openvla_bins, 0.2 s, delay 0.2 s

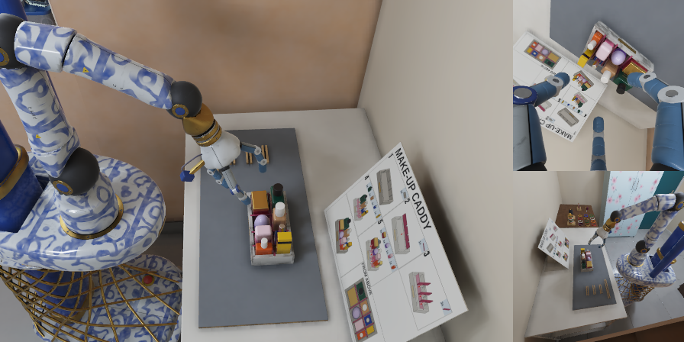R -27 27 1059, 46 66 60, -7 -65 76, 88, tips 0 -52 147, 45 26 147, -45 26 147. Base. Camera 1049, 2 -65 -76

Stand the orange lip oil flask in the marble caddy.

done
